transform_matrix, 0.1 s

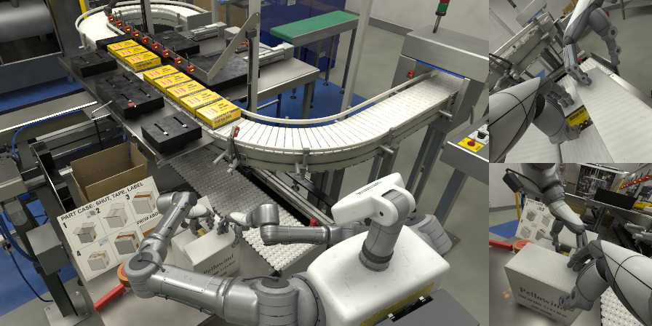R 590 138 236, 1 38 -93, 97 21 9, 59, tips 12 13 134, 25 88 135, 6 89 135, -11 84 130. L 688 206 217, 1 -2 -100, -20 98 -2, 48, tips 14 -25 133, 25 -88 136, 7 -92 135, -11 -95 131. Base. Camera -286 516 1362, 70 -36 -62, -45 -89 1
right matrix: -0.226 0.974 0.008 0.590 0.902 0.206 0.378 0.138 0.367 0.092 -0.926 0.236; gripper: 0.059; thumb: 0.012 0.013 0.134; index: 0.025 0.088 0.135; middle: 0.006 0.089 0.135; ring: -0.011 0.084 0.130
left matrix: -0.979 -0.205 0.006 0.688 -0.205 0.979 -0.020 0.206 -0.001 -0.020 -1.000 0.217; gripper: 0.048; thumb: 0.014 -0.025 0.133; index: 0.025 -0.088 0.136; middle: 0.007 -0.092 0.135; ring: -0.011 -0.095 0.131
base: 0.000 0.000 0.000

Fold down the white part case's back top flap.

right matrix: -0.224 0.974 0.005 0.595 0.902 0.206 0.380 0.138 0.369 0.090 -0.925 0.221; gripper: 0.060; thumb: 0.012 0.013 0.133; index: 0.025 0.089 0.135; middle: 0.007 0.090 0.135; ring: -0.011 0.091 0.131
left matrix: -0.979 -0.206 0.005 0.686 -0.206 0.978 -0.017 0.219 -0.001 -0.018 -1.000 0.223; gripper: 0.075; thumb: 0.010 0.000 0.133; index: 0.026 -0.097 0.136; middle: 0.007 -0.095 0.135; ring: -0.011 -0.094 0.131
